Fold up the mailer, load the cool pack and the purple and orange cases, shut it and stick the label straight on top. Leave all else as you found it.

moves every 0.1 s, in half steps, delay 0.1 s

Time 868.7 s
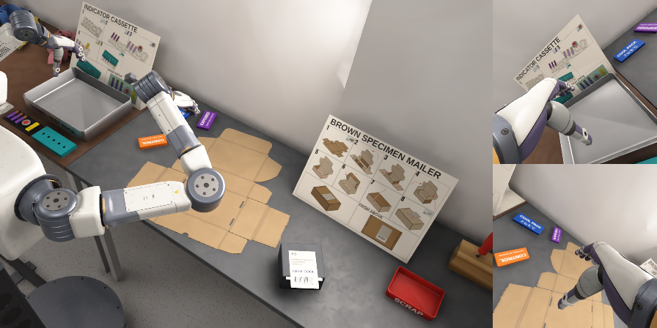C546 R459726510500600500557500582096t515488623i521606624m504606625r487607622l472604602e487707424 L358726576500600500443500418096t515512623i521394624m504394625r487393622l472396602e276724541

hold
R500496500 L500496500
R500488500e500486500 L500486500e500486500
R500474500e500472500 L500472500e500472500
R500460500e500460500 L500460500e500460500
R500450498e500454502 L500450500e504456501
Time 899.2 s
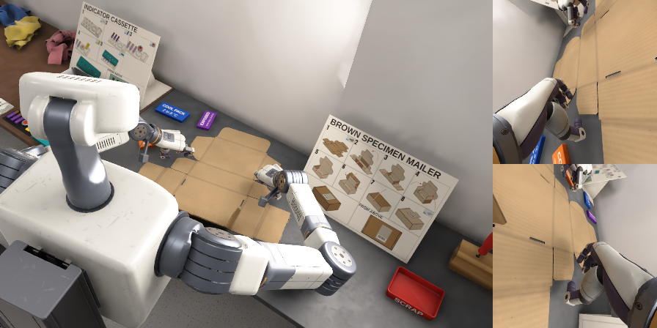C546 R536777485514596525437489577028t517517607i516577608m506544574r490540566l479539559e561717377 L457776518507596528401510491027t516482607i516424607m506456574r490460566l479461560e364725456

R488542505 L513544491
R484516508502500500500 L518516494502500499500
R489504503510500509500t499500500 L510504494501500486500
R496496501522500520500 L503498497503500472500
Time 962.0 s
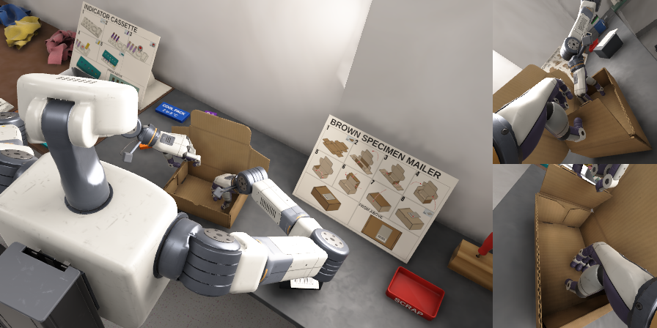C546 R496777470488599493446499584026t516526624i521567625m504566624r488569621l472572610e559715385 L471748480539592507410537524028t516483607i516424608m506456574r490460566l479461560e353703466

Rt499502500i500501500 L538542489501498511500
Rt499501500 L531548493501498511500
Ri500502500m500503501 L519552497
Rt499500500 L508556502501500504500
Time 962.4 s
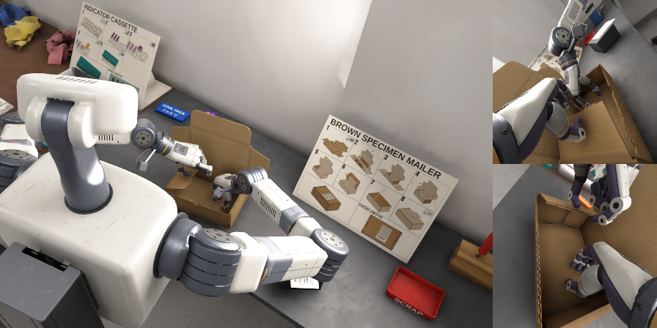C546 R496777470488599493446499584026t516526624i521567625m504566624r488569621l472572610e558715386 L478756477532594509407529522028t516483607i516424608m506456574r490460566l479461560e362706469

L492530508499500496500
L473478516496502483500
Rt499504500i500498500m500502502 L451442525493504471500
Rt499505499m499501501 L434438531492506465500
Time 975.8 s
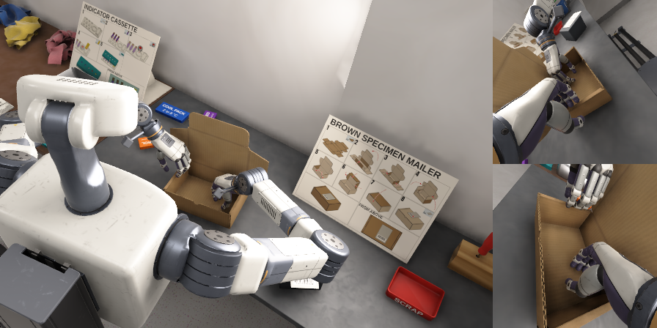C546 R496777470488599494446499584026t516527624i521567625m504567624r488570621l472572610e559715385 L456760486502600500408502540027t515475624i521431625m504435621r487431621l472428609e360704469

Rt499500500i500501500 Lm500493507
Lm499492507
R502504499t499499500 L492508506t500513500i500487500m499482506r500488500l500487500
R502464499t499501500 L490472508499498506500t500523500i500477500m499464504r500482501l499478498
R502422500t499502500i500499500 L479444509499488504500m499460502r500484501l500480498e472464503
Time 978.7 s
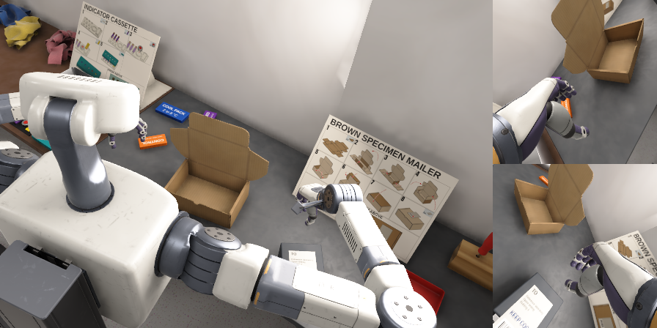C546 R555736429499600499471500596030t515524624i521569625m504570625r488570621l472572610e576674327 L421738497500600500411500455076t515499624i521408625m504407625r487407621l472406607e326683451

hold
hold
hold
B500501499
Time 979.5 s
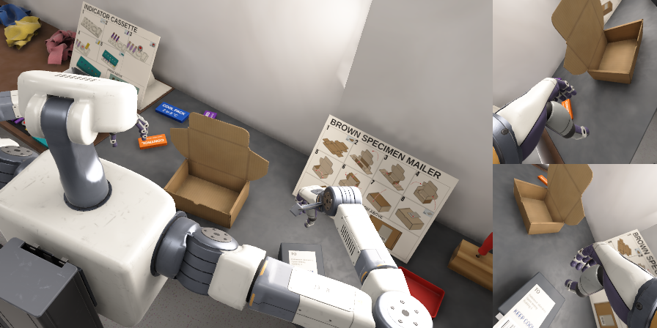C546 R555736427499600500473500596030t515524624i521569625m504570625r488570621l472572610e573673325 L423738499500600500409500458076t515499624i521408625m504407625r487407621l472406607e326683454

B506535460
B505542453
B505549446
B504555440
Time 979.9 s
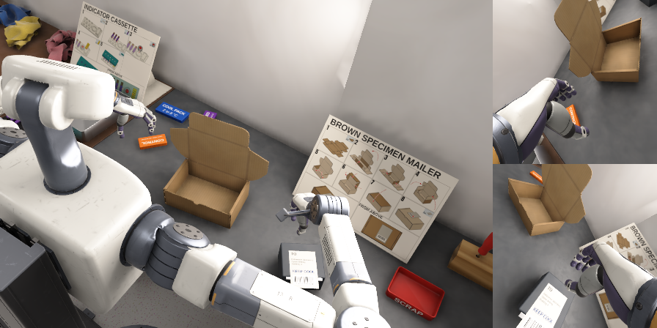C546 R549736420499600500486500599030t515524624i521569625m504570625r488570621l472572610e556673317 L427738508499600500405499470076t515499624i521408625m504407625r487407621l472406607e326683474

B501560436
B498565431
B494567428
B491567428
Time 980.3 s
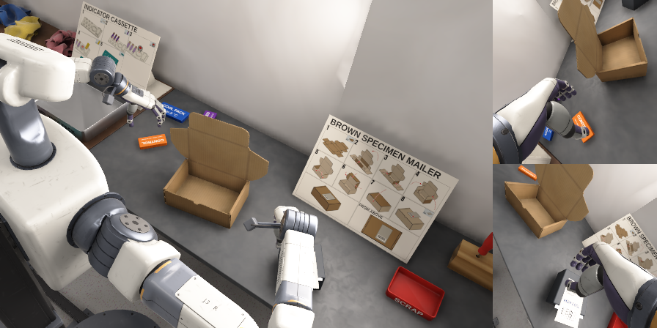C546 R534736409499600500507500600030t515524624i521569625m504570625r488570621l472572610e521673307 L432738520499600500401499490076t515499624i521408625m504407625r487407621l472406607e327683506

B487568426
R500500500 B483566428
B481563430
B478559433
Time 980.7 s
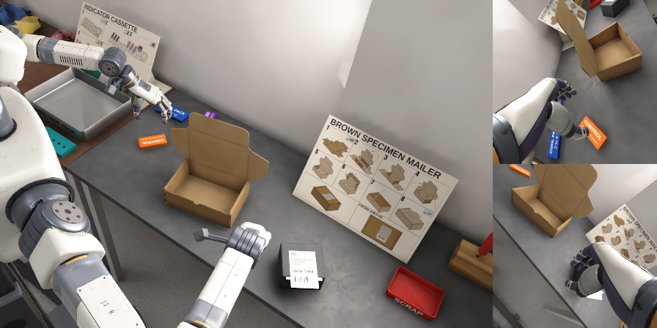C546 R510736395499600500529500596030t515524624i521569625m504570625r488570621l472572610e476673299 L436738526499600500401499512076t515499624i521408625m504407625r487407621l472406607e331683537

B476553437
B476547442
B477541448
B480533455
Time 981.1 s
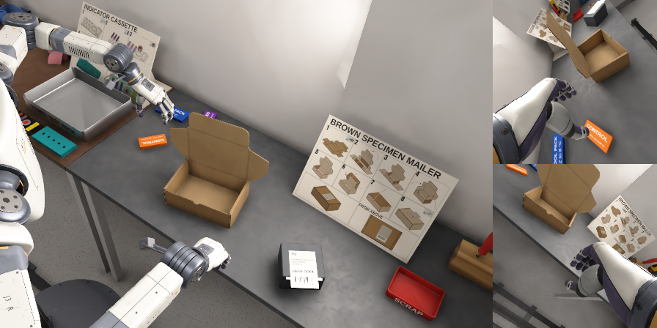C546 R485736383500600500546500589030t515524624i521569625m504570625r488570621l472572610e433673296 L437738526500600500405500531076t515499624i521408625m504407625r487407621l472406607e337683558

B482527463
B485520471
R502502499 B489514480
B495507489
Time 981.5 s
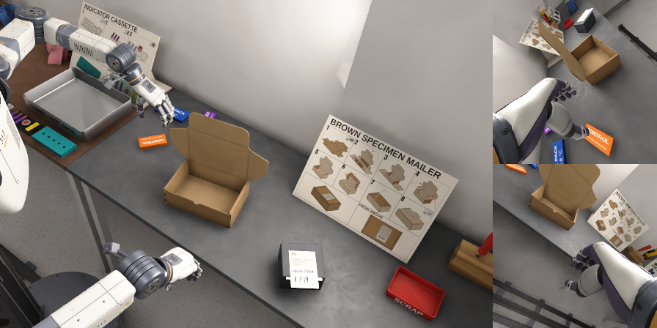C546 R470736377499600500555500583030t515524624i521569625m504570625r488570621l472572610e406673296 L437738524500600500409500540076t515499624i521408625m504407625r487407621l472406607e341683567

hold
hold
hold
hold
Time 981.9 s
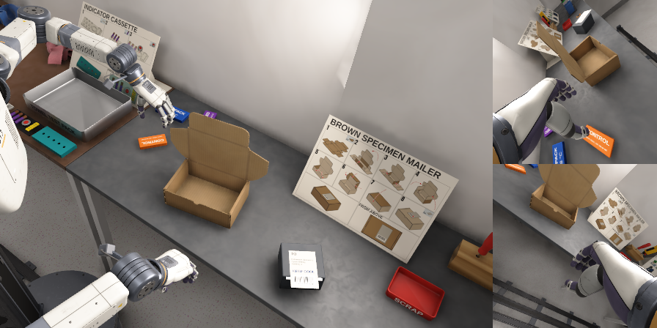C546 R469736376499600500556500583030t515524624i521569625m504570625r488570621l472572610e402673297 L438738524500600500409500542076t515499624i521408625m504407625r487407621l472406607e342683569

hold
hold
hold
hold
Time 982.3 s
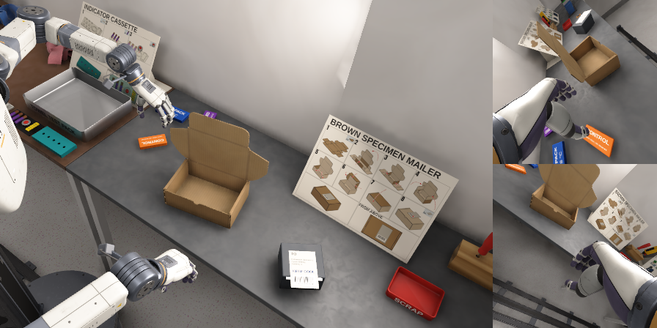C546 R469736376499600500556500583030t515524624i521569625m504570625r488570621l472572610e402673297 L438738524500600500409500541076t515499624i521408625m504407625r487407621l472406607e342683569

hold
hold
L504506532500476500500
L509512564500452500500
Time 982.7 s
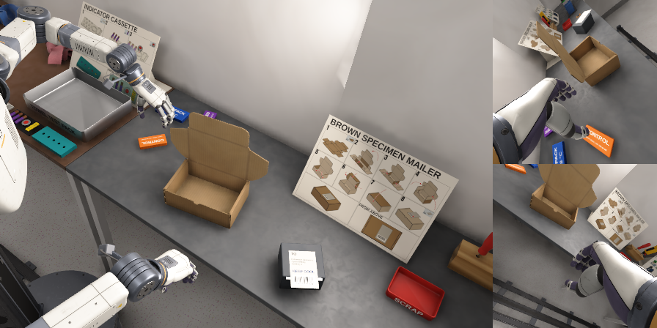C546 R469736376499600500556500583030t515524624i521569625m504570625r488570621l472572610e402673297 L438738524500600500409500540076t515499624i521408625m504407625r487407621l472406607e342683569

L513516582500440500500
L513516580500440500500
L513516582500438500500
L513516582500438498500
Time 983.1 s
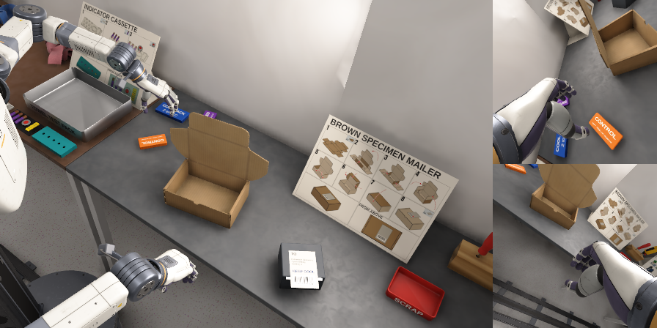C546 R469736376499600500556500583030t515524624i521569625m504570625r488570621l472572610e402673297 L440741540499600500400499501076t515499624i521408625m504407625r487407621l472406607e339682569

L513518582502438499500
L511518579502440500500
L513516582500440500500
L513516582500440500500
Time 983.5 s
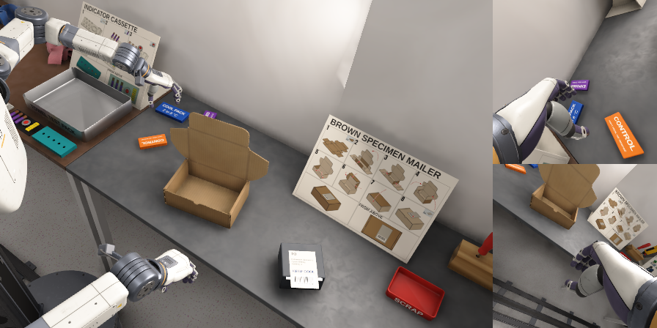C546 R469736376499600500556500583030t515524624i521569625m504570625r488570621l472572610e402673297 L443745556500600500409500460076t515499624i521408625m504407625r487407621l472406607e340684569

L513516582502438500500
L513516580502438500500
L513516580502438500500e541518494
L513516573500444500500
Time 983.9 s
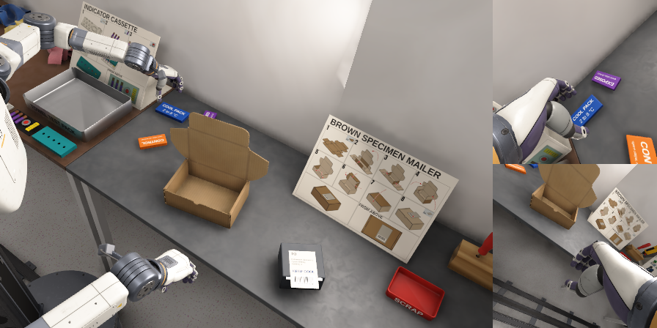C546 R469736376499600500556500583030t515524624i521569625m504570625r488570621l472572610e402673297 L445748572500600499434500425076t515499624i521408625m504407625r487407621l472406607e345688568

L507510547500464500500
L501504519502484500500
hold
hold
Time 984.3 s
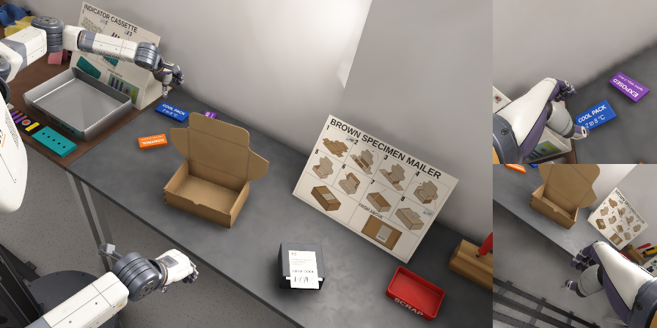C546 R469736376499600500556500583030t515524624i521569625m504570625r488570621l472572610e402673297 L446750581500600500452500412076t515499624i521408625m504407625r487407621l472406607e351690567

L500500498500502500500
hold
hold
L500536502
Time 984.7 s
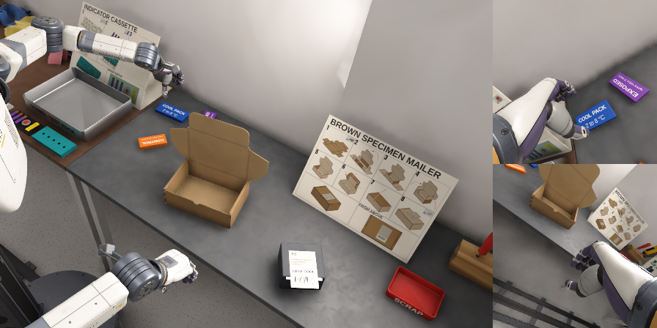C546 R469736376499600500556500583030t515524624i521569625m504570625r488570621l472572610e402673297 L446749581500600500451500413076t515499624i521408625m504407625r487407621l472406607e351690567

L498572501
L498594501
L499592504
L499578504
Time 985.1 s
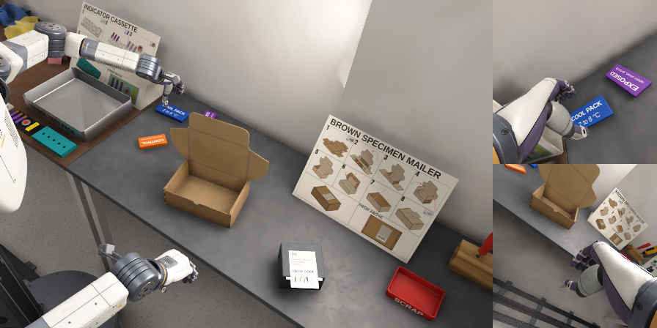C546 R469736376499600500556500583030t515524624i521569625m504570625r488570621l472572610e402673297 L446763581500600500451500413076t515499624i521408625m504407625r487407621l472406607e352694566

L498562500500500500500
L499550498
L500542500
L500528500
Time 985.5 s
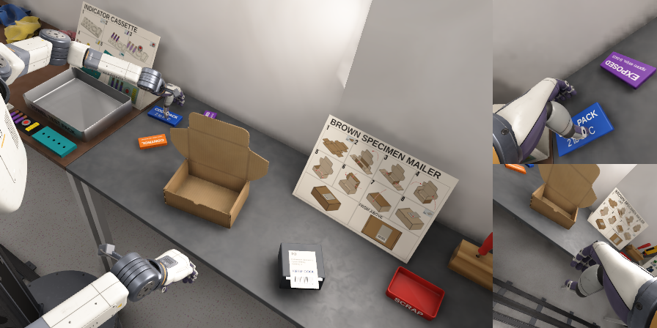C546 R469736376499600500556500583030t515524624i521569625m504570625r488570621l472572610e402673297 L446774581500600500451500413078t514500624i521408625m504407625r487407621l472406607e354700563

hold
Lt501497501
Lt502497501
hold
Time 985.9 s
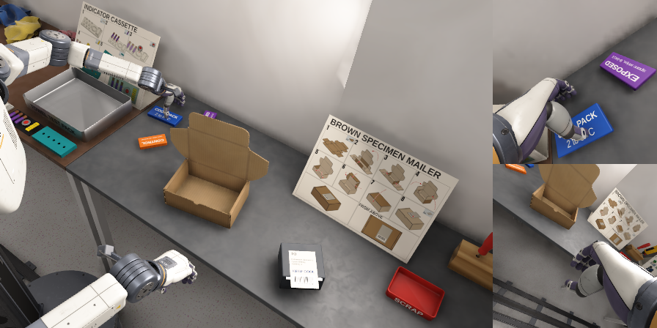C546 R469736376499600500556500583030t515524624i521569625m504570625r488570621l472572610e402673297 L446775581500600498451498413078t513501624i521408625m504407625r487407621l472406607e355700563

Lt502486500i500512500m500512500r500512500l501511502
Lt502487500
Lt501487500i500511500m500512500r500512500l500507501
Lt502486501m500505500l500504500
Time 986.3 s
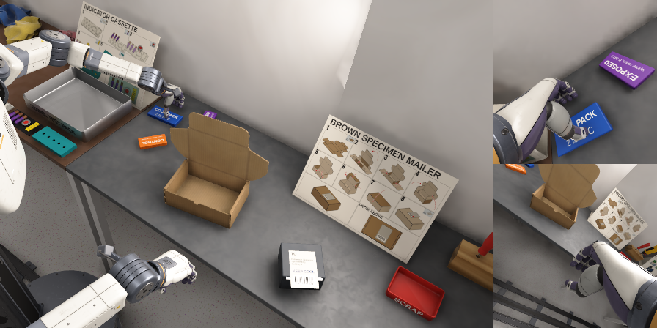C546 R469736376499600500556500583030t515524624i521569625m504570625r488570621l472572610e402673297 L446775581500600497451497413065t513498624i521419625m504418625r487417621l473416609e355700563

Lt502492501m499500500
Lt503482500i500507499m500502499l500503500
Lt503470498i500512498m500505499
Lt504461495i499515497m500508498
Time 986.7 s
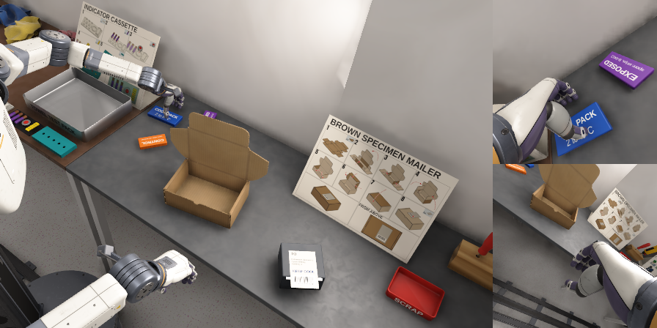C546 R469736376499600500556500583030t515524624i521569625m504570625r488570621l472572610e402673297 L446775581500600497451497413060t513498624i521425625m504421625r487421622l473419609e355700563

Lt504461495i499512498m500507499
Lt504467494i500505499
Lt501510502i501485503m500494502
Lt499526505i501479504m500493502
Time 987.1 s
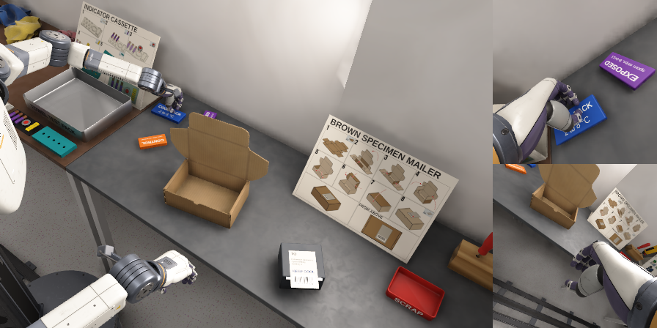C546 R469736376499600500556500583030t515524624i521569625m504570625r488570621l472572610e402673297 L447775581501600499451499413011t516461619i521441621m504429623r487421622l473419609e355700563

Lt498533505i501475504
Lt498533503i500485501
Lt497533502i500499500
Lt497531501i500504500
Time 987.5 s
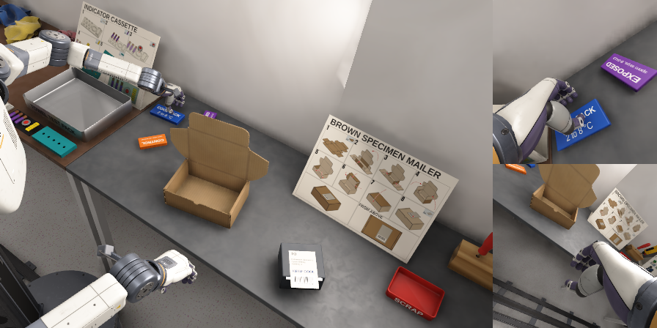C546 R469736376499600500556500583030t515524624i521569625m504570625r488570621l472572610e402673297 L447774582501600500452500413042t517476622i521416625m504422625r487421622l473419609e354700563

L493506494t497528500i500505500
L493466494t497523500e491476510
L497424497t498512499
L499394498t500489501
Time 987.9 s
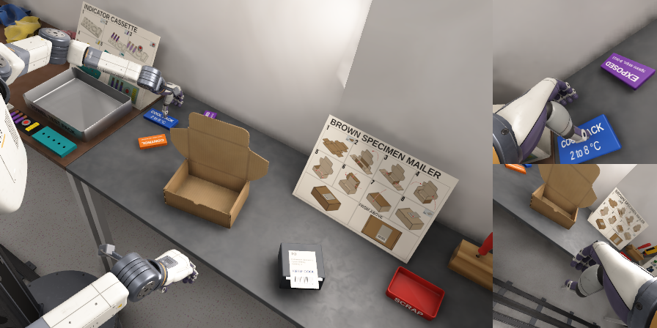C546 R469736377499600500556500583030t515524624i521569625m504570625r488570621l472572610e402673297 L446771581500600499451499413069t514505623i521421625m504422625r487421622l473419609e354699564

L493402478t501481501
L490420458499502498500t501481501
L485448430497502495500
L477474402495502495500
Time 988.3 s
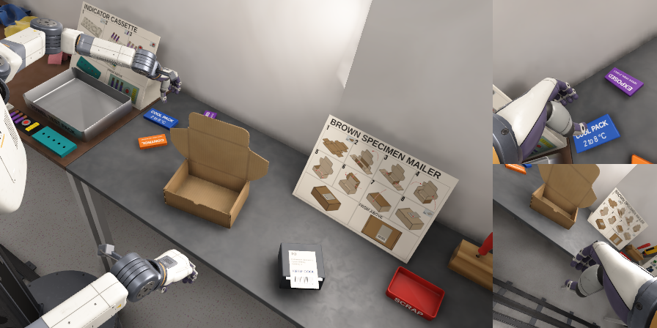C546 R469736376499600500556500583030t515524624i521569625m504570625r488570621l472572610e402673297 L444752575501600499451500413051t515488625i521422625m504422625r487421622l473419609e350691567

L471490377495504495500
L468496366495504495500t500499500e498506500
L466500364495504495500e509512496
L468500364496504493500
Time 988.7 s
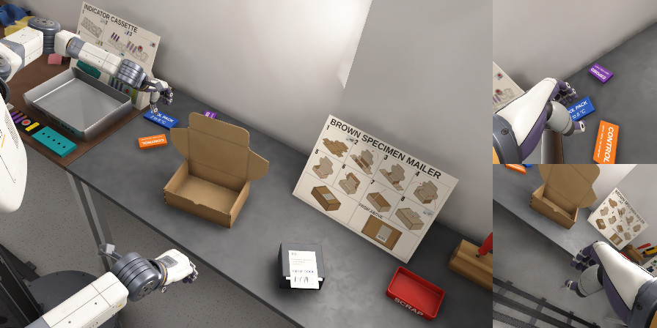C546 R469736376499600500556500583030t515524624i521569625m504570625r488570621l472572610e402673297 L439750551506600497449500414048t515485625i521422625m504422625r487421622l473419609e348691567

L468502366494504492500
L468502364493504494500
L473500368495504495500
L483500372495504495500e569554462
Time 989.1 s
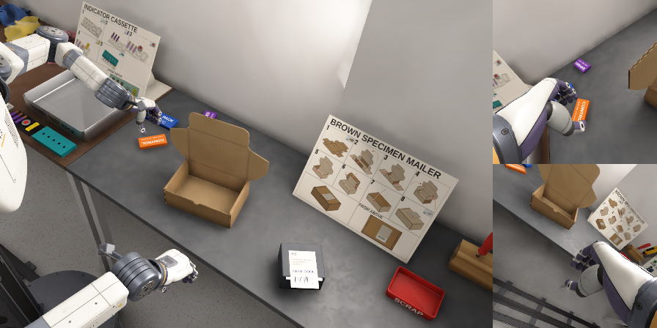C546 R469736376499600500556500583030t515524624i521569625m504570625r488570621l472572610e402673297 L433750524511599493447500415048t515485625i521422625m504422625r487421622l473419609e352698564

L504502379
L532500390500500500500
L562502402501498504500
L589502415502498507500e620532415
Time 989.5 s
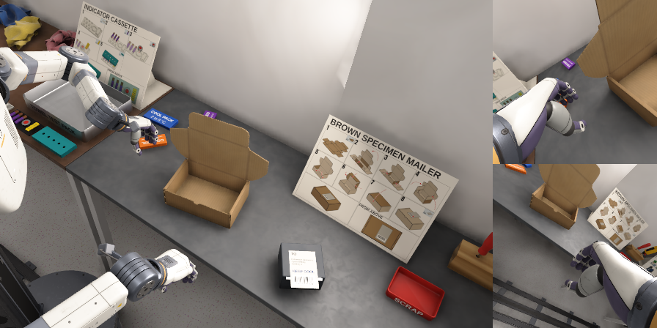C546 R469736376499600500556500583030t515524624i521569625m504570625r488570621l472572610e402673297 L435750501513599492446500416048t515485625i521422625m504422625r487421622l473419609e368710555

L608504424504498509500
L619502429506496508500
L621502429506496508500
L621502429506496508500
